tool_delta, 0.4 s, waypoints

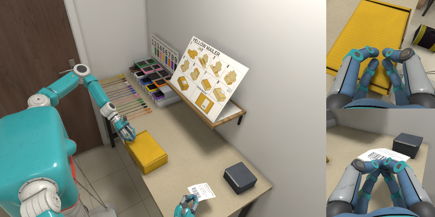R 129 897 455, 52 13 84, 56 70 -45, 0, tips 0 -6 122, 6 0 123, 0 6 122, -6 0 123. L -178 932 828, 65 57 -50, -10 -59 -80, 13, tips 0 13 123, 13 0 123, 0 -13 123, -13 0 123. Base. Camera 1900, 0 65 76, 100 0 0

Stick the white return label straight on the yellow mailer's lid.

R492493504501499500500t500515491i479500485m500477483r523500483 L508493502500500499501t500500500i500500499m500500500r499500500 B500500500
